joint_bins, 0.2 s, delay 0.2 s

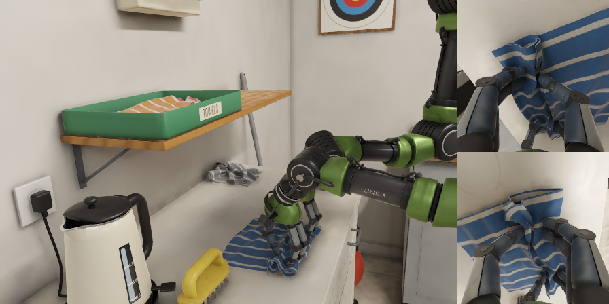R joints -44 -1 99 -33 -76 -123, 418 31 17, -1 0 -100, -98 19 1, 26, tips 0 -21 145, 12 24 146, -12 20 146. L joints -7 -17 115 8 -59 167, 414 167 18, -1 1 -100, 95 -32 -1, 20, tips 0 18 144, 12 -17 146, -12 -22 146. Torso joints 760. Base. Camera 164 905 482, 44 -86 -26, -89 -44 -5

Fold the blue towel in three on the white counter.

129 128 134 128 125 123 56 128 128 128 128 128 128 128 128 128 129 128 134 129 124 128 46 128 128 128 128 129 128 128 129 128 128 128 128 128
